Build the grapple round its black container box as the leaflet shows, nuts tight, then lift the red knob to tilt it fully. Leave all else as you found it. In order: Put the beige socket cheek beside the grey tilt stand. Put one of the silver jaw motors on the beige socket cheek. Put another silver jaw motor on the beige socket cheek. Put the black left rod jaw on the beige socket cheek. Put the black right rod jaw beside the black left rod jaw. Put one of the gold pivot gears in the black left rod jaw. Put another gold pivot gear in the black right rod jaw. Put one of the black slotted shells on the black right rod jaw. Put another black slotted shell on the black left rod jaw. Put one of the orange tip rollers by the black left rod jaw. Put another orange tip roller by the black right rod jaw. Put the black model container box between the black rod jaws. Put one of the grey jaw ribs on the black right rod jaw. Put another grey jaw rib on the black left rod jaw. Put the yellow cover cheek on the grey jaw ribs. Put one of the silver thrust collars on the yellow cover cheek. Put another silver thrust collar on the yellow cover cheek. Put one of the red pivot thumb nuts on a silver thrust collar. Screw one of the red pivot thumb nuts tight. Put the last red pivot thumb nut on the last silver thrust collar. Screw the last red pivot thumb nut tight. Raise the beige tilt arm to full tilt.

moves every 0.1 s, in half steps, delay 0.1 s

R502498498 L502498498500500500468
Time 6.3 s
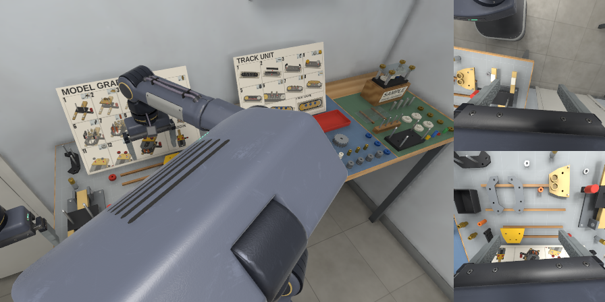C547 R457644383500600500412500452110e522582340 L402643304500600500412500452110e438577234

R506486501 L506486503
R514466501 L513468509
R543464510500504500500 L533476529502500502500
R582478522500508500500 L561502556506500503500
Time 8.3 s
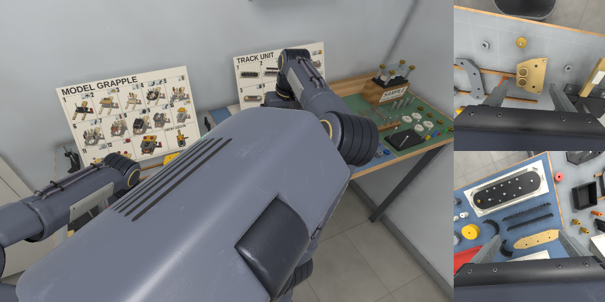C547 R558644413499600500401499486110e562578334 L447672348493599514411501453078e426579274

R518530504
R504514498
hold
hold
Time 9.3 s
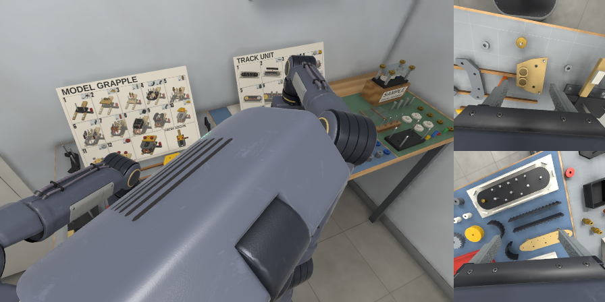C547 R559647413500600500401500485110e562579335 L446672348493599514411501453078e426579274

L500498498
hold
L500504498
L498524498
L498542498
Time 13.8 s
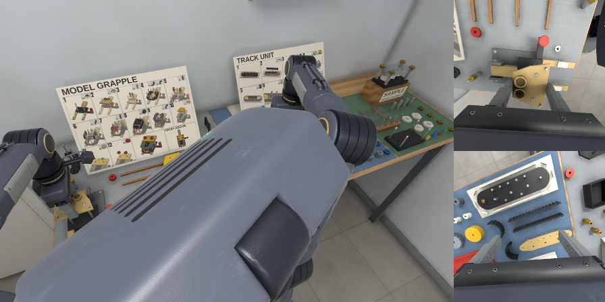C547 R559647413500600500401500485110e562579335 L407660342500600500540500409063e424579269

L500546498
L500548498
L500546498
L500534498e487508511
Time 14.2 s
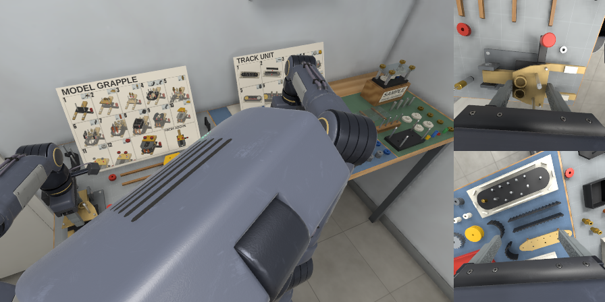C547 R559647413500600500401500485110e562579335 L407670342500600500540500409063e422580272

L500522498
L500510498
hold
hold
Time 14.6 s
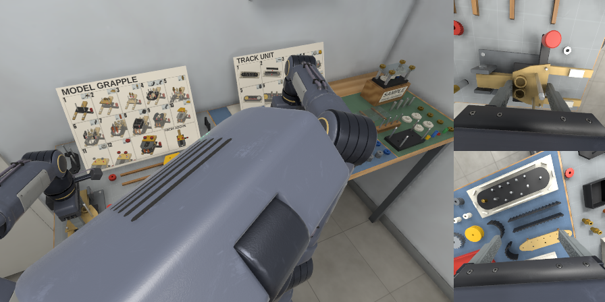C547 R559647413500600500401500485110e562579335 L407673342500600500540500409063e421581273

L500502498500500500510
L500500498500500500507
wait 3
L500500498
L500488498
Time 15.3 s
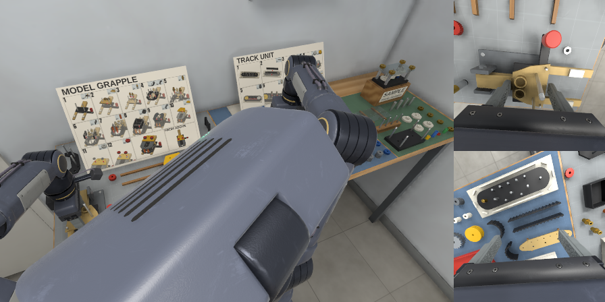C547 R559647413500600500401500485110e562579335 L407673342500600500540500409070e421581273

L500468498
L499452514502508500460
L494446538500520500500
L485460565500536500500
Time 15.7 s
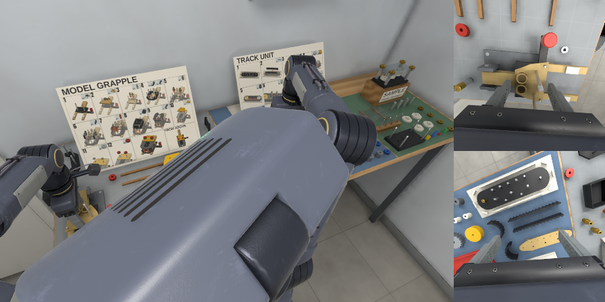C547 R559647413500600500401500485110e562579335 L407664346500600500534500406062e421581273

L475482588500550500500
L459498592500558500500
L441506587500560500500
L430510575500558500500
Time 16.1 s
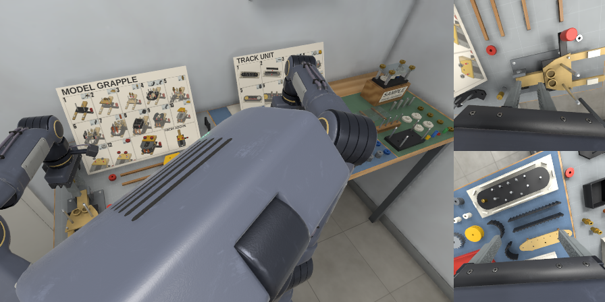C547 R559647413500600500401500485110e562579335 L398662366500600499493499400030e416590291

L426518561502556500500
L440526540502542500500
L468536519
L489530505502504502500
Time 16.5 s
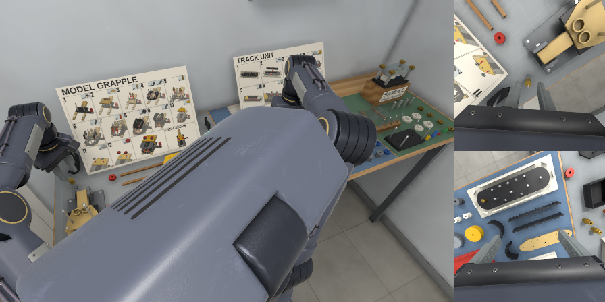C547 R559647413500600500401500485110e562579335 L386667376501600499464500407030e410601302

hold
L500500498
hold
L500500498
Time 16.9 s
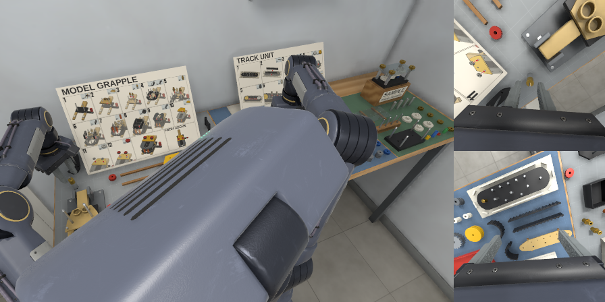C547 R559647413500600500401500485110e562579335 L385670376500600500463500407030e410601302

L500508496
L500522496
L498528496
L500528498
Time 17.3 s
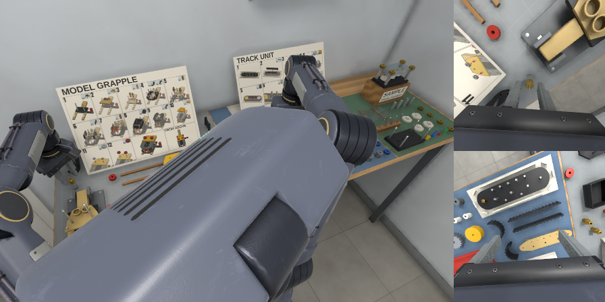C547 R559647413500600500401500485110e562579335 L385675376500600500464500407030e409602302

L500520498500500500470
hold
hold
hold
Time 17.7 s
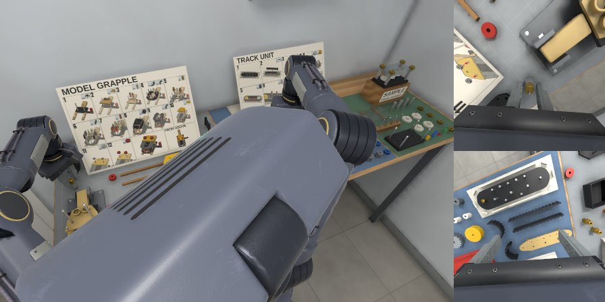C547 R559647413500600500401500485110e562579335 L385677376500600500464500407015e409603303

hold
hold
L502486496
L503464494
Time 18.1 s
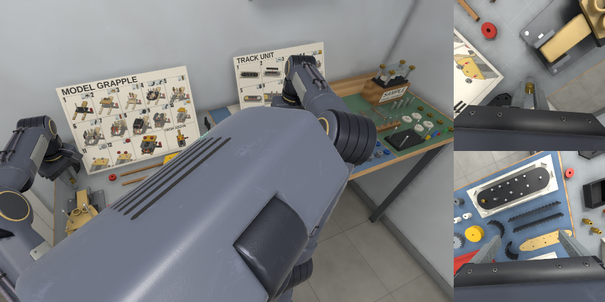C547 R559647413500600500401500485110e562579335 L385676376500600500464500407015e409602302

L508438485500506500500
L519418470500516500500
L531416449500526500500e510456445
L539422430500534500500
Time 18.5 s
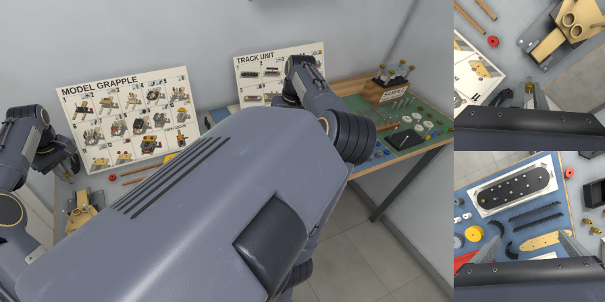C547 R559647413500600500401500485110e562579335 L389660369500600500453500412015e412595294

L545438416500538498500
L551454411498542498500
L549474416498540500500
L541494428498534500500
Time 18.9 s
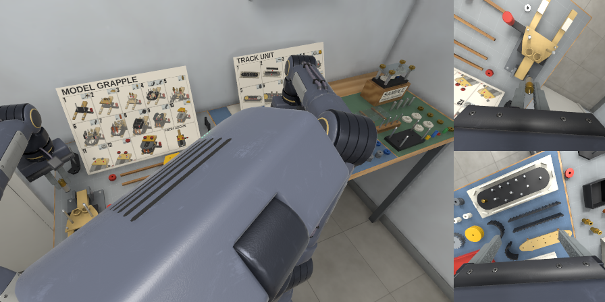C547 R559647413500600500401500485110e562579335 L401650349499600500427500432015e416584275

L527514450498524498500
L512534479
L503546494500502500500
L500546498
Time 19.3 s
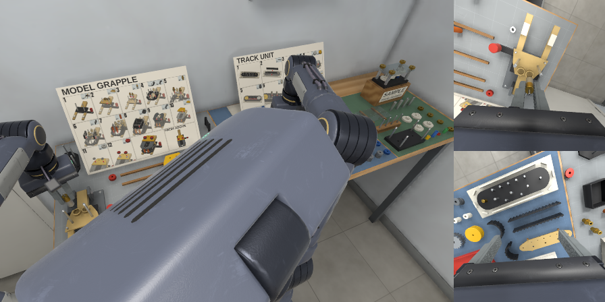C547 R559647413500600500401500485110e562579335 L403658345500600500422500438015e417582270

L500530498
L500512498
hold
hold
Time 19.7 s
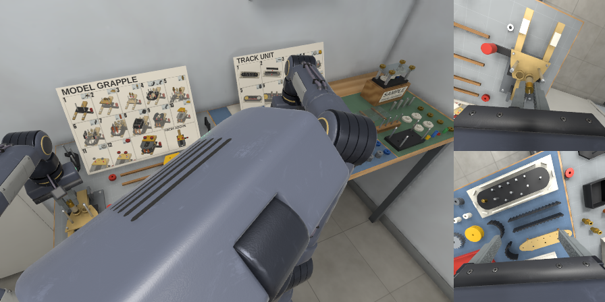C547 R559647413500600500401500485110e562579335 L403661345500600500422500437015e417583270

L500502498
L500506500
L500510500
L500512498
hold
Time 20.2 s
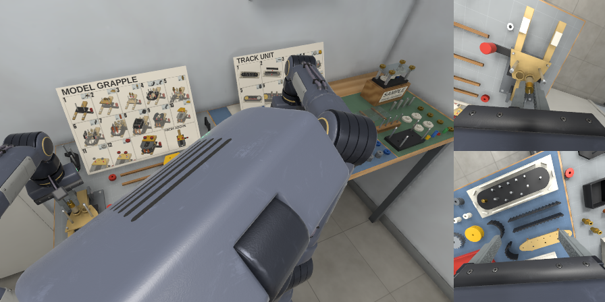C547 R559647413500600500401500485110e562579335 L403663345500600500422500437015e417583271

L500502498
hold
hold
L502504498
L502508498
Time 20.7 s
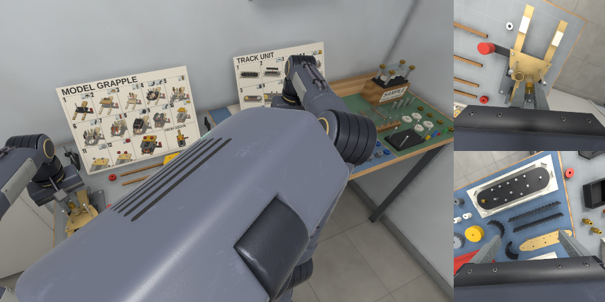C547 R559647413500600500401500485110e562579335 L403663345500600500422500437015e416583271

L500506498
hold
hold
L500500498500500500510
L500500498500500500508
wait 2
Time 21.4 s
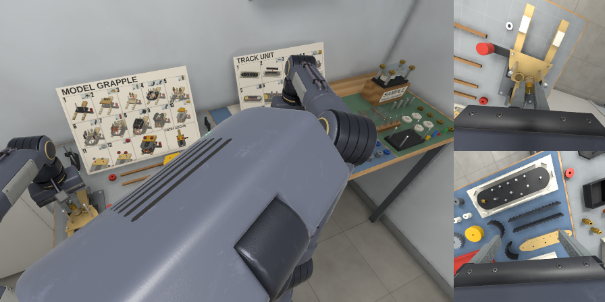C547 R559647413500600500401500485110e562579335 L403665345500600500422500437015e416583271

hold
hold
L500486498
L500464498
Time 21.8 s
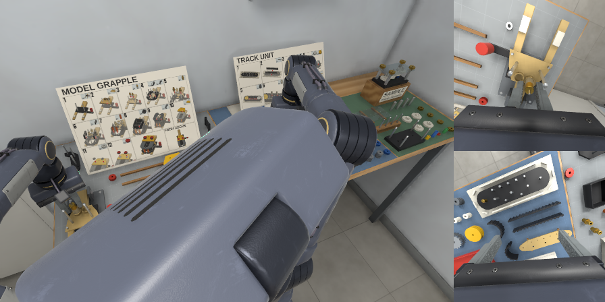C547 R559647413500600500401500485110e562579335 L403665345500600500422500437023e416583271

L502442496
L506428497
L527432493500504500508
L560446486500508500500
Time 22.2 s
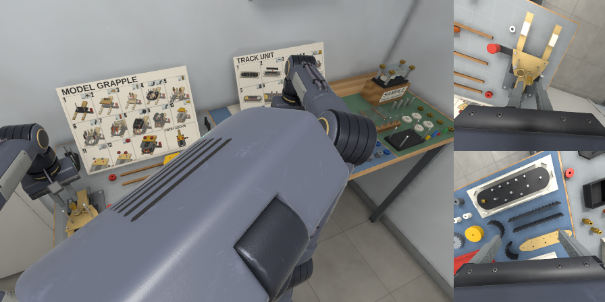C547 R559647413500600500401500485110e562579335 L404652345500600500422500438023e419581268

L589472479500512500500
L601500476500514500500
L605520476500514500500
L607530477500514500500
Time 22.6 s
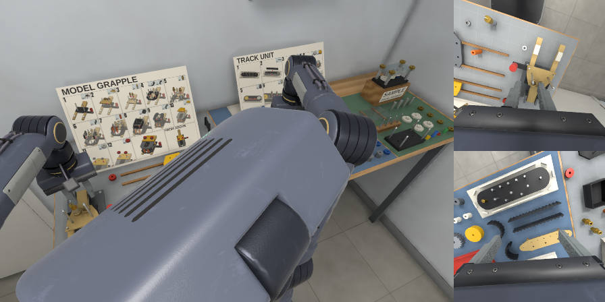C547 R559647413500600500401500485110e562579335 L424648341500600500416500445031e424579263

L603536476500514498500
L601540476500514498500
L599542478500514500500
L595544479500514500500
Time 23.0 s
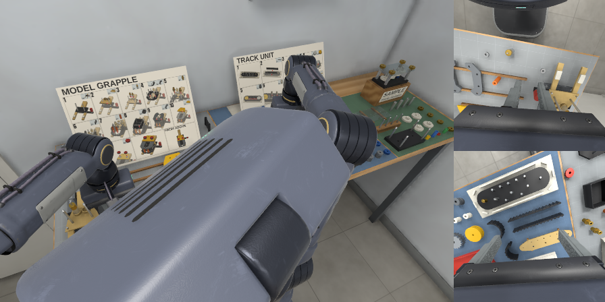C547 R559647413500600500401500485110e562579335 L447656336500600500411500455031e426578264

L574544483500510498500
L539544490
L515532495
L504514496
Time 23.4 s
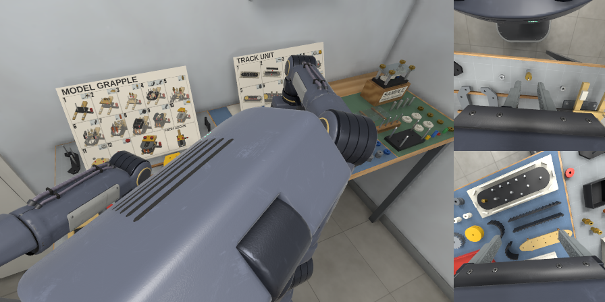C547 R559647413500600500401500485110e562579335 L460667334500600500408500460031e427578269

hold
hold
L498500498
L498512498
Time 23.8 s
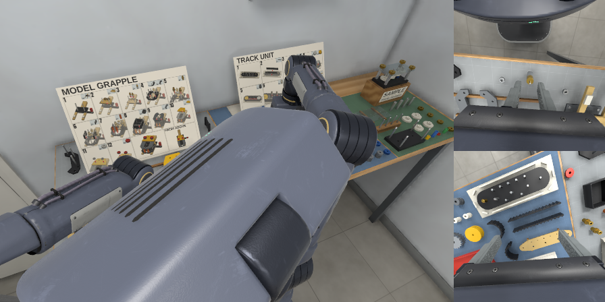C547 R559647413500600500401500485110e562579335 L460667334500600500408500460031e427578269

L498534498e490508521
L498544498
L498540498
L500526498500500500470
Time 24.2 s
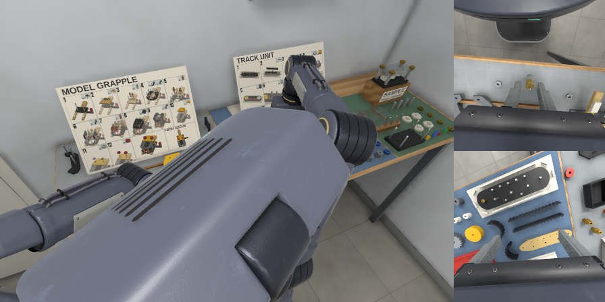C547 R559647413500600500401500485110e562579335 L460675333500600500408500460031e425579273

L500512498
hold
hold
hold
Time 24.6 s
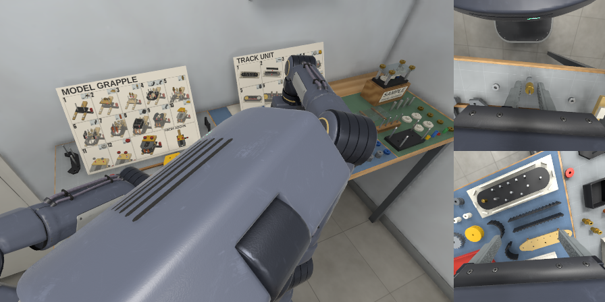C547 R559647413500600500401500485110e562579335 L460677333500600500408500460016e425580274

hold
hold
hold
L498486500
L496466502
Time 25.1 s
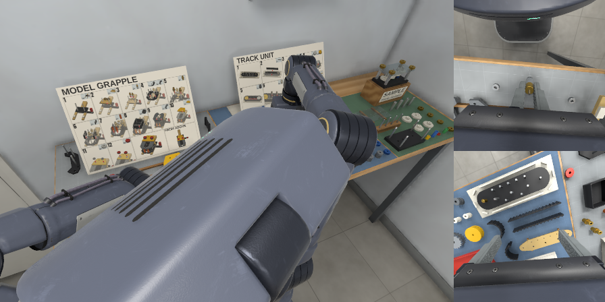C547 R559647413500600500401500485110e562579335 L460676334500600500408500460015e425579274

L483448508500490500500
L464440522500470500500
L446438535500454500500
L432436541500444500500
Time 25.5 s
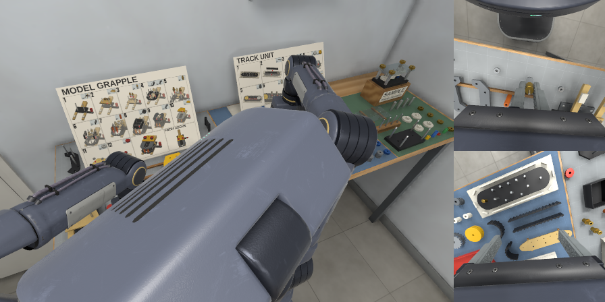C547 R559647413500600500401500485110e562579335 L450662340500600500422500437015e426579270

L420436538500438502500
L416438534500434502500
L409446527500432500500
L400460520502428500500
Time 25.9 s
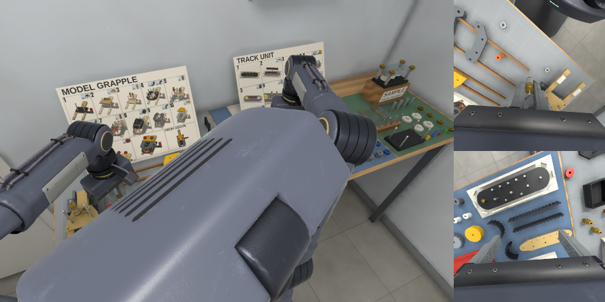C547 R559647413500600500401500485110e562579335 L434650347501600499456500410015e425579270

L397474510502428502500
L401486500500432502500
L422502496500444500500
L446522495500464500500
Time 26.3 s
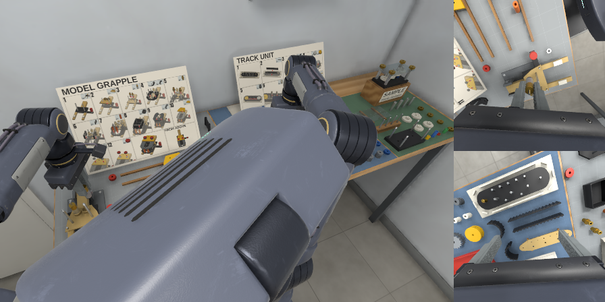C547 R559647413500600500401500485110e562579335 L411648348501600500509500400015e423580271

L468536497500480502500
L488544497
L498546498
L500544498
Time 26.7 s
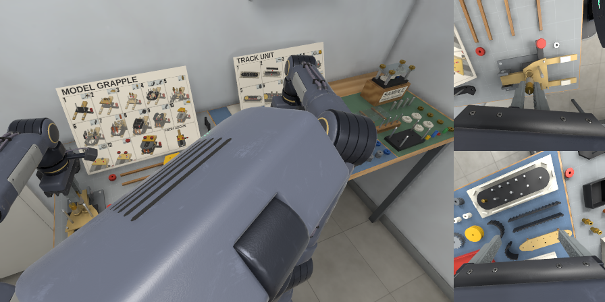C547 R559647413500600500401500485110e562579335 L408656348500600499515500401015e421581272

L500532498
L500512498
hold
hold
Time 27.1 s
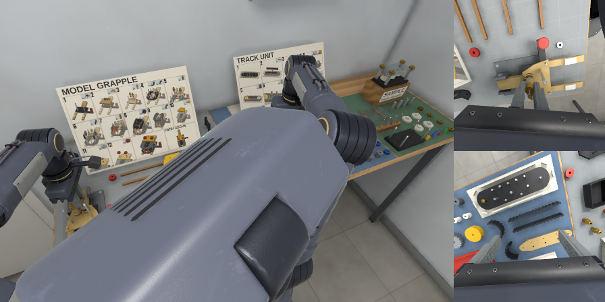C547 R559647413500600500401500485110e562579335 L408661348500600500515500401015e421581273

L502502498
L502506500
L502510500
L500512498
hold
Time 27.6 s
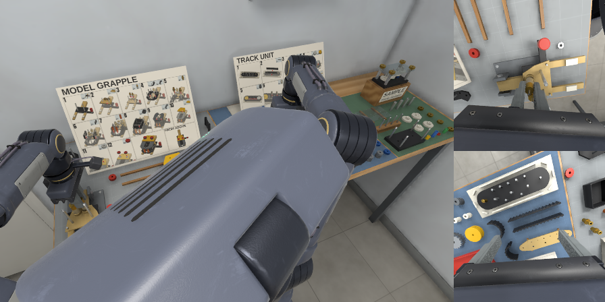C547 R559647413500600500401500485110e562579335 L409662348500600500515500401015e421582274

hold
hold
L500504496
L501502494
hold
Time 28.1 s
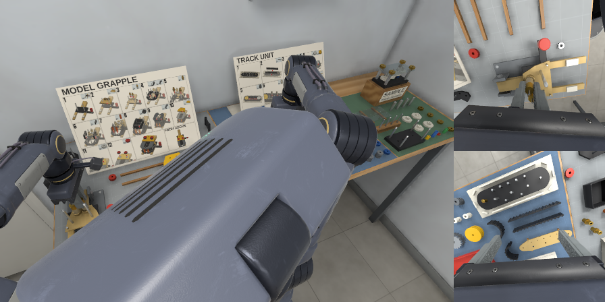C547 R559647413500600500401500485110e562579335 L409662348500600500515500401015e421581273

L502502496
L502500500
L502498502
L500498502
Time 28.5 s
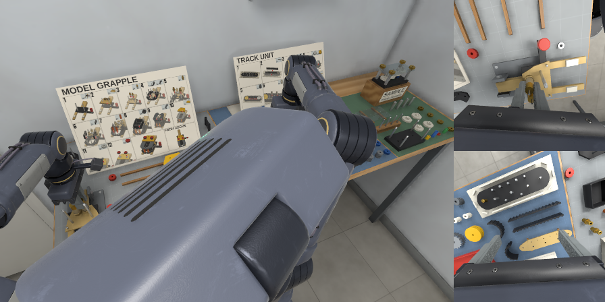C547 R559647413500600500401500485110e562579335 L409663348500600499515499401015e421582274

hold
L498498500
L498498498
hold
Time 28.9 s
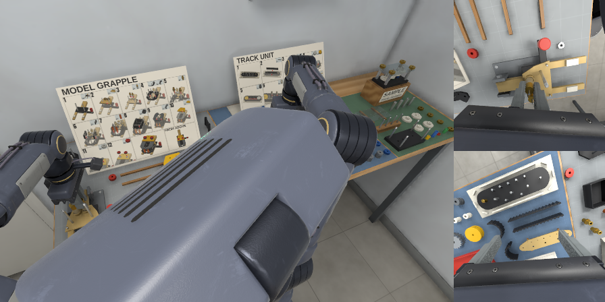C547 R559647413500600500401500485110e562579335 L408663348500600499515499401015e421582274

L498498496
L500498496
L502498496
hold
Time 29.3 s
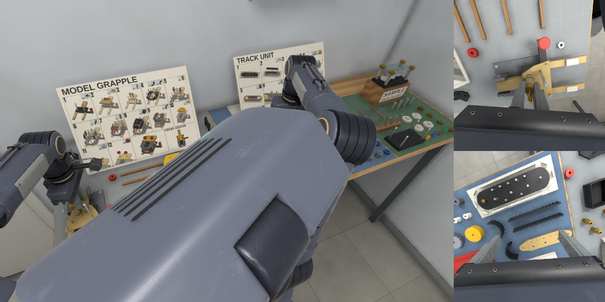C547 R559647413500600500401500485110e562579335 L409663348500600500515500401015e421582273

L502500498
L500502500
hold
hold
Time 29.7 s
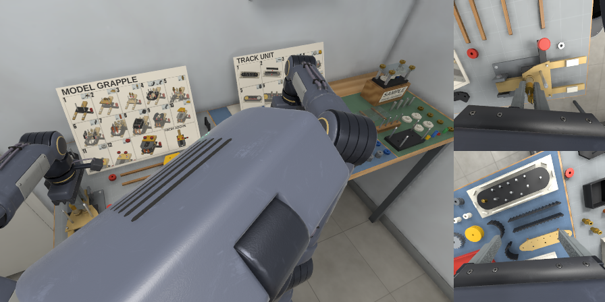C547 R559647413500600500401500485110e562579335 L409663348500600500515500401015e421582274

hold
L500506498
L500510498
L500508498
hold
